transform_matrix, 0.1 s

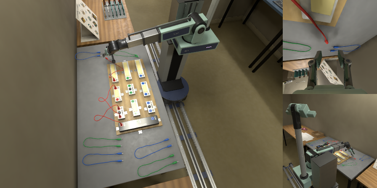R -35 -740 87, -51 -34 -79, 32 -93 19, 49. Base. Camera 1033 -663 1096, -50 12 -86, 22 98 0
matrix: 0.797 0.324 -0.510 -0.035 0.162 -0.928 -0.336 -0.740 -0.582 0.185 -0.792 0.087; gripper: 0.049
base: 0.000 0.000 0.000

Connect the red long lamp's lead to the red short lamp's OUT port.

matrix: 0.666 0.476 -0.574 -0.058 0.326 -0.878 -0.349 -0.746 -0.671 0.045 -0.740 0.073
